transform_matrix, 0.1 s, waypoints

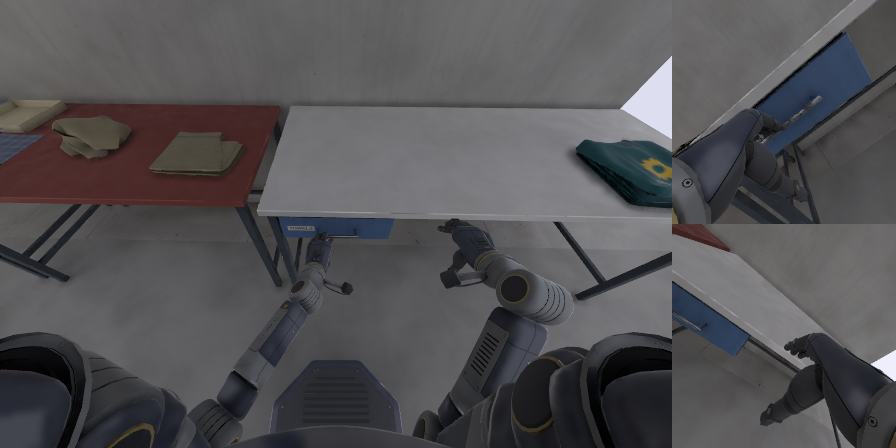R 407 -281 878, 34 0 -94, 94 -1 34, 96, tips 16 -12 123, 21 106 124, 4 106 126, -13 107 122, -28 104 102. L 511 30 689, 49 -8 -87, -86 13 -50, 96, tips 15 12 123, 22 -96 127, 2 -103 127, -13 -103 123, -29 -98 106. Base. Head 0 52. Camera 106 0 1364, 62 0 -78, 0 -100 0
right matrix: 0.013 0.939 0.343 0.407 1.000 -0.013 -0.003 -0.281 0.002 0.343 -0.939 0.878; gripper: 0.096; thumb: 0.016 -0.012 0.123; index: 0.021 0.106 0.124; middle: 0.004 0.106 0.126; ring: -0.013 0.107 0.122; little: -0.028 0.104 0.102
left matrix: -0.154 -0.855 0.495 0.511 -0.988 0.133 -0.078 0.030 0.001 -0.501 -0.866 0.689; gripper: 0.096; thumb: 0.015 0.012 0.123; index: 0.022 -0.096 0.127; middle: 0.002 -0.103 0.127; ring: -0.013 -0.103 0.123; little: -0.029 -0.098 0.106
base: 0.000 0.000 0.000
head: 0.000 0.900

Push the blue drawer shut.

right matrix: 0.014 0.939 0.343 0.409 1.000 -0.014 -0.003 -0.281 0.002 0.343 -0.940 0.877; middle: 0.004 0.106 0.125; ring: -0.012 0.107 0.122; little: -0.028 0.105 0.103
left matrix: -0.166 -0.856 0.489 0.498 -0.986 0.143 -0.084 0.029 0.002 -0.496 -0.868 0.685; thumb: 0.015 0.015 0.122; index: 0.021 -0.106 0.124; middle: 0.005 -0.117 0.122; ring: -0.012 -0.114 0.119; little: -0.029 -0.103 0.103
head: -0.002 0.900
